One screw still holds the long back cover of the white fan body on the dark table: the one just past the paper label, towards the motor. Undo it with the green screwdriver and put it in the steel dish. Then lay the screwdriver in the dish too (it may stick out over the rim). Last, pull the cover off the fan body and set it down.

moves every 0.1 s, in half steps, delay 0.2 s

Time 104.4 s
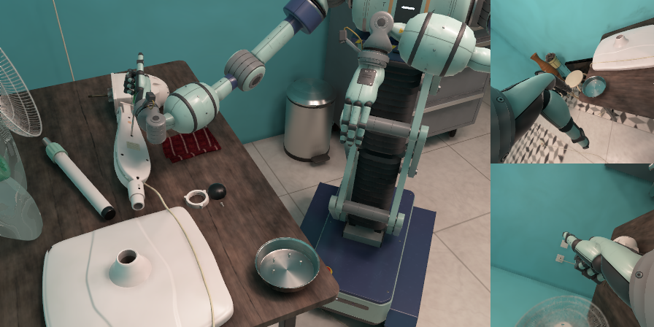C540 R412677560413469539538508592000t569593580i522540561m505538559r488536554e501682575 L561671489500600499538501593096t515512623i521394624m504394625r487393622e650633490

R503502503501490502500
R505504497505480503500
R504504493509470504500
R502504486511460507500
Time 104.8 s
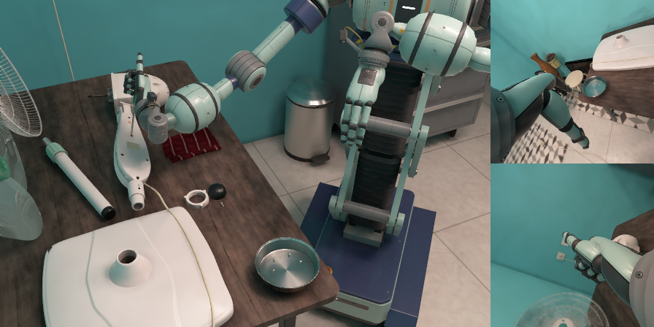C540 R412677559411468534533507594000t569593580i522540561m505538559r488536554e501683576 L562670489500600499538501593096t515512623i521394624m504394625r487393622e650633490

R503504480513452507500e506540557
R506506477516446508500
R509506475516442508500
R513508474516440508500
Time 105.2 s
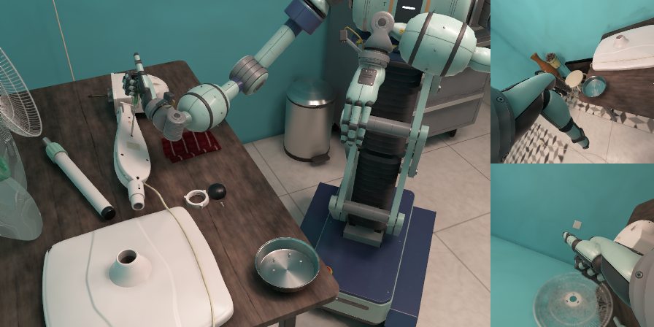C540 R412676553407464503503500600000t569593580i522540561m505538559r488536554e503695590 L562670489500600499538501593096t515512623i521394624m504394625r487393622e650633490

R517508475518438509500
R517510475518438509500e482490584
R518510478517440507500e475476578
R520512480517440505500e474466574
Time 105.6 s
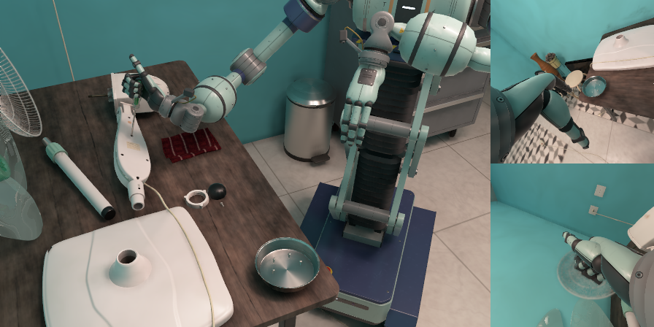C540 R415676546418462458460486591000t569593580i522540561m505538559r488536554e503701612 L562670489500600499538501593096t515512623i521394624m504394625r487393622e650633490

R522514481517440505500e472456567
R524514486517438505500
R525514490517438505500
R526516494517440505500
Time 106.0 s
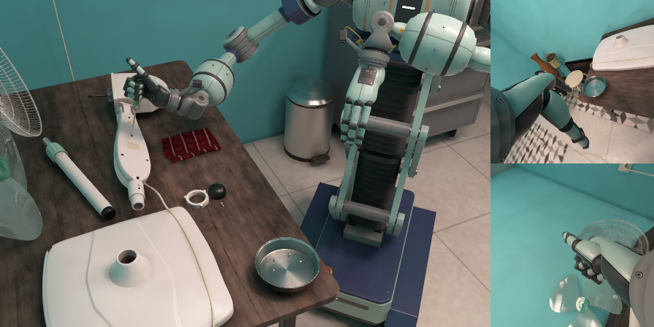C540 R421677539446468422427473562000t569593580i522540561m505538559r488536554e497692633 L562670490500600499538501593096t515512623i521394624m504394625r487393622e650633490

R528516497517440505500
R528516503515440504500
R529514510516440502500e465420499
R530514512518438503500e467426485
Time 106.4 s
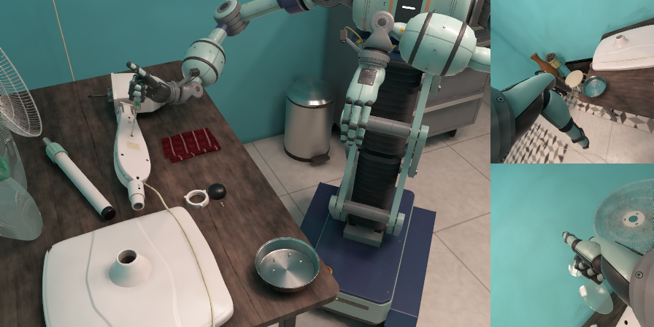C540 R429680535486480403409464521000t569593580i522540561m505538559r488536554e490675646 L562670490500600499538501593096t515512623i521394624m504394625r487393622e650633490

R529512516517438505500e477450477
R530512520516438502500e484480473
R529512524516438502500
R526512526517438505500
